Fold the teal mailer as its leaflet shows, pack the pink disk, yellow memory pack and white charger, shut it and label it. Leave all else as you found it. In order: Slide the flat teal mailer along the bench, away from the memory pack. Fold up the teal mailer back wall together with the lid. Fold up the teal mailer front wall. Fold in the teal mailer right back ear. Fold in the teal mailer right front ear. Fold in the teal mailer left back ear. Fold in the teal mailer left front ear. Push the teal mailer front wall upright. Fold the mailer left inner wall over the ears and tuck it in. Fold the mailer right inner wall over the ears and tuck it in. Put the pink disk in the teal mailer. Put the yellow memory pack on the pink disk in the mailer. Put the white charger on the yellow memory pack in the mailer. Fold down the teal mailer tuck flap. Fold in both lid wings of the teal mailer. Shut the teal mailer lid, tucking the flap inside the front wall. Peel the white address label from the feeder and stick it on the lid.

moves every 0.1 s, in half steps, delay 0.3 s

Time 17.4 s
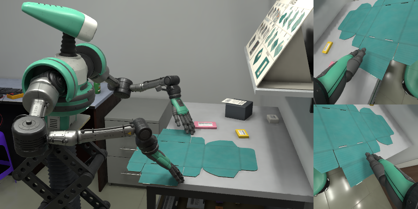C518 R493655521471596502588526540030t555604575i527643597m504654601r483645597l461621588e407599486 L519655649473596510435474571030t556396574i527356597m504346601r483355597l461379588e454624711

R500464500 L504464500m500503503
R498450501m500501499 L498452501m500498499l500501500
R496462501m499503498 L496464501m500497497
Rm499503497
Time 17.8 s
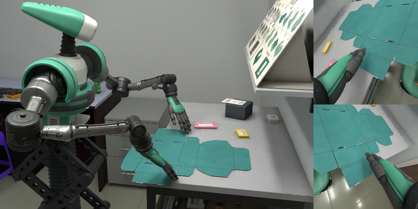C518 R489652522470595501587527540027t555604575i527643597m505649606r483645597l461621588e404593485 L516651650472595511435473571028t556396574i527356597m505350605r483355597l461379588e452622714

R498498501500502500500m499502498 L500498500l499496495
Lm500501500
R500500500500500500500m500501499 Lm500501500
R500500500 Lm500497495
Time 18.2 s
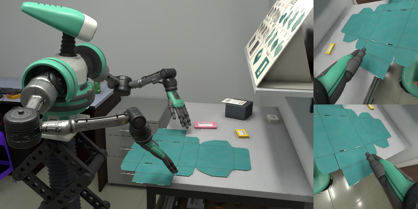C518 R489647522469595501587528540029t555604575i527643597m504652603r483645597l461621588e403591484 L515647650472595511435473571029t556396574i527356597m505349605r483355597l461382591e454621714

hold
hold
Re501518504
Re498538507
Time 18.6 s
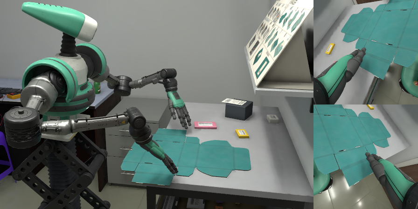C518 R489647522469595501588528539029t555604575i527643597m504653602r483645597l461621588e403591484 L515647650472595511435473571027t556396574i527356597m505351608r483355597l461379588e454621714

Re498550512 Lm500501500
Re500556515 Lm500497496
Re504564520
Re506570526
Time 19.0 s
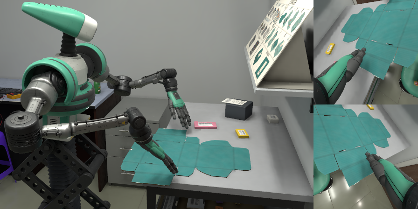C518 R489647522469595502588528539029t555604575i527643597m504653602r483645597l461621588e403595485 L515647650472595511435473571028t556396574i527356597m505350606r483355597l461379588e454621714

Re509574533
Re511566534
hold
Re505514507
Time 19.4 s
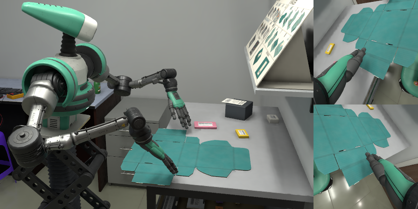C518 R489647522470595502588527539029t555604575i527643597m504653602r483645597l461621588e404612491 L515647650472595511435473571028t556396574i527356597m505350607r483355597l461379588e454621714

hold
hold
hold
Lt501500501i500501501m500496495
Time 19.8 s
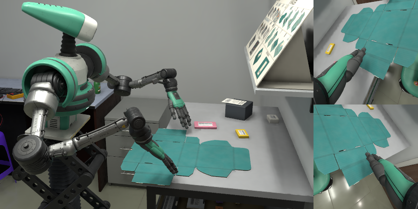C518 R489647522469595502588528539029t555604575i527643597m504653602r483645597l461621588e405618494 L515647650471595511435473571028t556396574i527356597m505350606r483355597l461379588e454621714

Lt514511507i499507507m499499499r500501501
Lt522538524i497516515m499512509r501507508l500499499
Lt509568541i495530523m499526516r503518516l504505505
Lt472588544i495531520m500539517r504524518l507509509
Lt442582527i497522512m500529510r504527516l510515513
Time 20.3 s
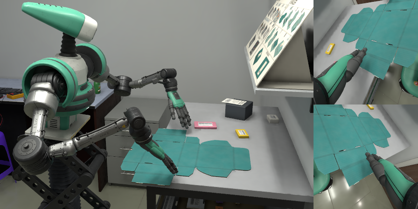C518 R489647522469595501588528539029t555604575i527643597m504653602r483645597l461621588e405618494 L515647650472595511435473571031t563401577i526360601m504350606r483356598l460379588e454621714

Lt448554510i499511505r502515508l508512510
Lt473526499m500507501r501513505l504508506
Lt493511497m500504500l502503502
L499498498t495500500i500505502m500504500r500507501l501502501
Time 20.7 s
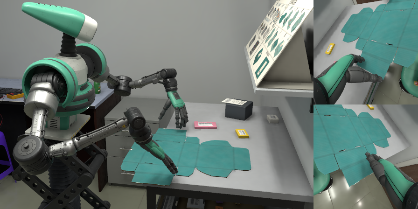C518 R489647522469595501588528539029t555604575i527643597m504653602r483645597l461621588e405618494 L515647650472595511435473571090t536495626i521393623m504388625r487383618l469390598e454621714

R523506489501492491500 L486496469493502492500t495492500i500510501m500508500r500509500l501505503
R557516471501478480500 L470492428484504481500t496485501i500511501m500512500r500513500l501508505
R577524461502472473500 L458490405479504474500t498487500i500511500m500512500r500513500
R580526458504470471500 L456488399476504473500t499489500i500510500m500512500r500513500l501507503
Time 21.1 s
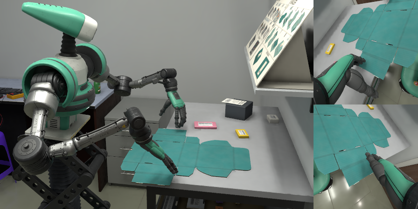C518 R491647521472596501587525542029t555604575i527643597m504653602r483645597l461621588e405618494 L514647648474596509435475572096t517509624i521399626m504395625r487395621l472397603e453622714

R580526458504470471500 L457488401475504473500t499495500i500504500m500510500r500506500l500506503
R583524459501470470500 L457490401475504475500t500496500i500504500m500505500r500506500l500508503
R583524459501470470500 L458492405477502475500i500499500m500499500
R581526460501470470500 L461494406476502473500t501491500i500504500m500500499
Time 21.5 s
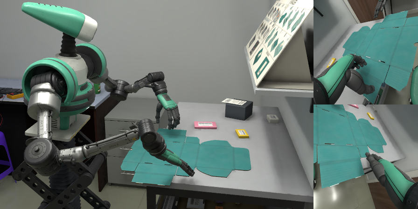C518 R508653512491600500579507560029t555604575i527643597m504653602r483645597l461621588e414621498 L507645626494600494435501576067t515494624i521412626m504411625r488411621l472406607e448629711

R577526461501470470500 L463504416476504473500t500499500i500502500m500502500
R575526466501470470500 L466514430475504473500t500494500i500503500
R557526493502472471500 L471522443477504475500t500504500i500501500
R535528523502474473500 L476530456480502476500
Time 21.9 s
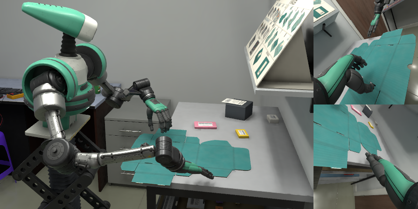C518 R527659504513599502564491577029t555604575i527643597m504653602r483645597l461621588e428622503 L499644605513597477439526575060t515488624i521414626m504412625r488414621l472412609e443637704

R515520526501482480500 L483532472485502482500
L491530488t500502500
L497526497i500499500
R500500500 L500526500
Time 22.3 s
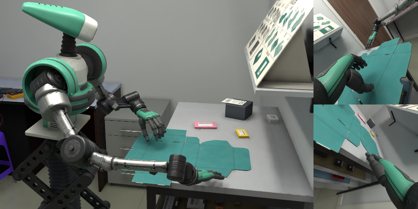C518 R536664505529596507547479586029t555604575i527643597m504653602r483645597l461621588e437622508 L494650595527589464446545571061t515491625i521415626m504414625r488414621l472412609e433642702

R508502516500494500500 L500522500
R520500539500486500500
R526498556500482500500
R528500560500482500500 L503500501t500502500
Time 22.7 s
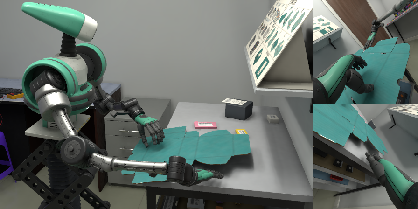C518 R537664507531595508544479587029t555604575i527643597m504653602r483645597l461621588e437622509 L494655594528588463447547571062t515491624i521414626m504414625r488414621l472412609e429643702

R530500559500482500500 Lt500502500
R530498559500482500500
R520498546500486500500 L511498496510508505500t500502500
R510500524500492500500 L523494489523522510500
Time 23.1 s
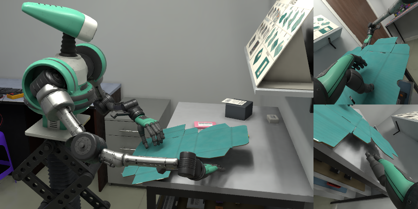C518 R542664518530595511533479592029t555604575i527643597m504653602r483645597l461621588e444621513 L494656594528588463447547571062t515491625i521414626m504414625r488414621l472412609e429643702

R505500507 L533490485532530515500t499502500
L537488485538534520500
L535490484537534518500t499499500
L529494486532528515500
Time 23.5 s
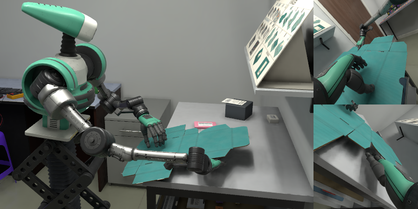C518 R545664526528595514525479595029t555604575i527643597m504653602r483645597l461621588e451618519 L498655592518595473454532583064t516493625i521414626m504414625r488414621l472412609e444639700

L516504492523518510500
L507514495515508505500
L502524499510502503500
L500530500508500503500
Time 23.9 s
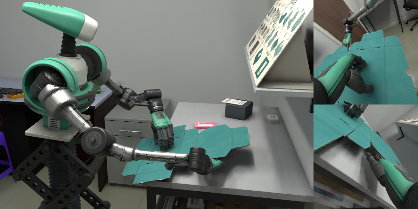C518 R546664526528595514525479595029t555604575i527643597m504653602r483645597l461621588e451618519 L503654590503600494470506595063t515492625i521414626m504415625r488414621l472412609e463632690

Rm500501499 L498528501
hold
R502500499 Lm501499502
L499526503503500503500t501498500
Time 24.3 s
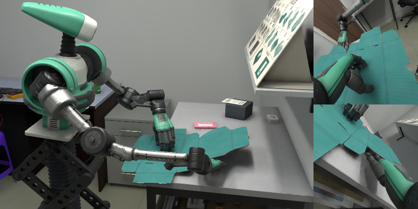C518 R545664526528595514525479595029t555604575i527643597m504653602r483645597l461621588e451618519 L504656590502600499472502596063t515493624i521414626m504415624r488414621l472412609e464631688

hold
Lm501498502
Li500500499
R504492500502500495500 Lt501497500
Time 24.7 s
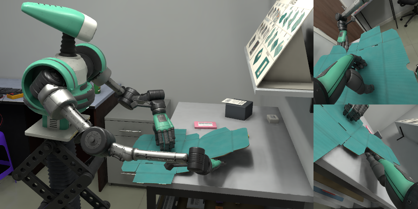C518 R545664526528595514525479595030t555604575i527643597m504653602r483645597l461621588e451618519 L504656590502600500472501596063t515493624i521414626m504415625r488414621l472412609e465631687

R512474502508496476500 Lm501497502
R520458503511490457500 L497524503
R522454502510484449500i500501499 Li500500501
R521454505507478448500i500501498 Lt500496501
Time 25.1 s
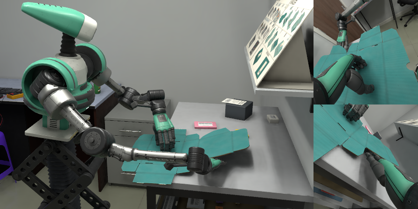C518 R547662526535592516522475594029t555604575i527643597m505653602r483645597l461621588e449619518 L504656590502600500472501596063t515493624i521414625m504415625r488414621l472412609e465631687

R519456505504476449500i500500499
R516454507502474450500i500499500m499502498 Lm501497503
R510452509498474451500 Lm501496503
R502450516497476454500i500499501m499502498
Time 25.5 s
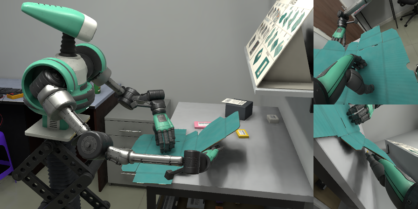C518 R552651528564571528496466594029t555604575i527644596m505653603r483645597l461621588e449621519 L504656590502600499472501596063t515493624i521414626m504415625r488414621l472412609e464631687

R493446531494480457500i500501500m499501499
R483446543491482461500m499500499 Lt500496500m501496501
R474450549488484464500i499500500m500499501
R469454551488484464500i499500500m500500499
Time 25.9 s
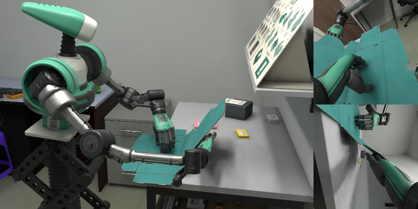C518 R553639532579547539469475592029t555604575i527643597m504654602r483645597l461621588e449622520 L504656590502600500472501596063t515492625i521414626m504415626r488414621l472412609e465631687

R464462551489486466500m500503496e462532502 Lm501496501
R461472550491488471500e462530502
R463482542493490483500m500503495e468524502
R472494533497492497500
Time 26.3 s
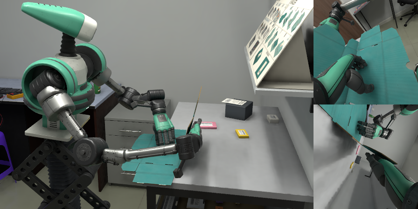C518 R548629542584530545456492589029t555604575i526643597m504652604r483645597l461621587e444628521 L504656590501600500471500596062t515492624i521414626m504414626r488414621l472412609e465631687

R503506514500498506500m501501498 Lm501497500
R536516499506504515500 Lt501497500
R558532488512510525500
R565548481514516535500 Lm500499501
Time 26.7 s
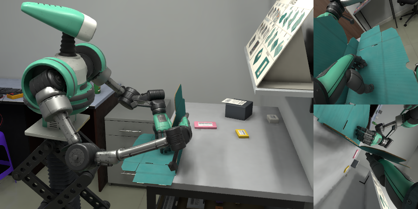C518 R541626550584525548450500587030t555604575i526644597m504655599r483645597l461621587e438632521 L504656590501600501472500596063t514492624i521414626m504413626r488414621l472412609e465631687

R561560480515518544500i501500500 Lt502497501m500500501
R548564481515520548500m500500501
R528568485511524549500 Lm500501500
R514568486505528552500
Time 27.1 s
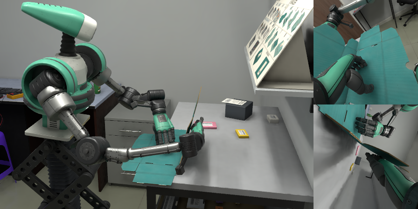C518 R554636547580541544461480590030t555604575i526644597m505655599r483645597l461622587e448626524 L504656590501600501472500596064t514492624i521415626m505412626r488414621l472412609e465631687

R506568487502528553500m500499502 Lm499501500
R504558488501526547500m500498502 Lt501495500i500501500
R502536493500516528500 Lt501491500i500503500m500502500
Rm500499501 Lt502487500i500506500m500504500
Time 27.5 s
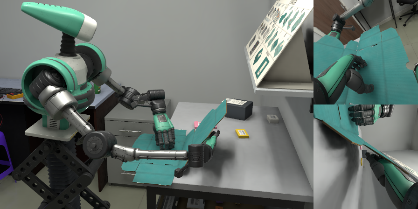C518 R557649544569564534485466593030t555604575i527644597m505655600r483645597l461622587e451623525 L504656590501600501472499596064t514492624i521414626m505413625r488414621l472412609e465631687

Rl500500499 Lt502488500
Lt501489500i500504500
Lt501493500i500502500
Rl500500499 Lt501495500i500501500m500501500
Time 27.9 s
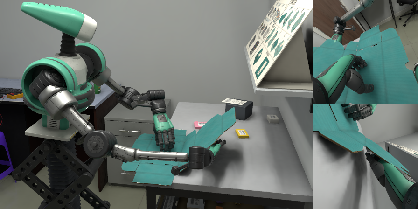C518 R556656543560575528500464593030t555604575i527644597m505653602r483645597l461621587e451623526 L504656590501600501472499596061t514491624i521416626m504414625r488414621l472412609e465631687

R504502499 Lt501496500
Rl499503496 Lt501497500i500499500
R504502499l499504495 Lt501498500
Lm500499500
L501524502498498501500t501498500
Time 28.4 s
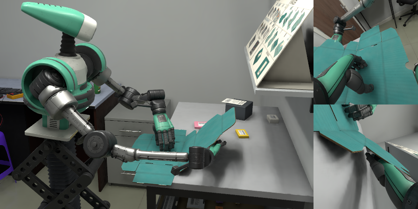C518 R557656543560575528500465594030t555604575i527644597m505653602r483645597l461618591e451623526 L504656590501600501472499596060t514492624i521417626m504415625r488414621l472412609e465631687

Lt501499500
L501510502i500498500
L501492502
L504474509497494499500
L505460524497488499500t501501500i500499500
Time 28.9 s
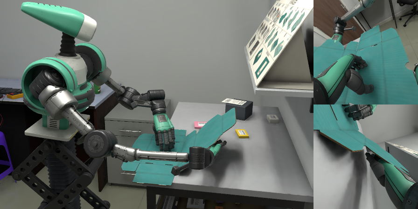C518 R557656543560574528500465594030t555604575i527644597m505653602r483645597l461620589e452623526 L504656590500600501472499596061t514492624i521417625m504415625r488414621l472412609e465631687

L507468557496478501500
L511482594495466504500
L513492615495458504500
L513494622495454504500
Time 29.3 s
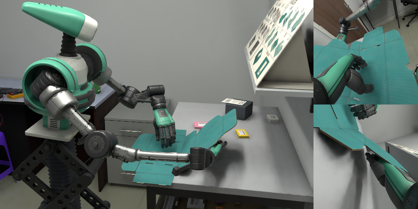C518 R557656542560575528500464593030t555604575i527644597m505653602r483645597l461620589e452623526 L505650596500600499463501593062t515491624i521415625m504415625r488414621l472412609e464629692

L513494620496454506500
L514494617496456506500
L520500600496456506500
L529508573496454506500
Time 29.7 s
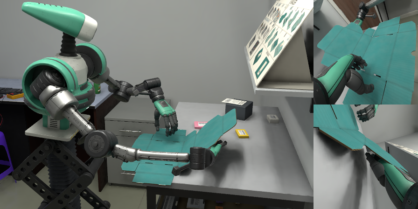C518 R557656543560575528500464593030t555604575i527644597m505653602r483645597l461620589e452623526 L508648622498600495434503575062t515492624i521415625m504415625r488414621l472412609e451625712

L540516540496456506500
L548526513497458503500
L540530497499468503500
R500500500 L519530495498484501500
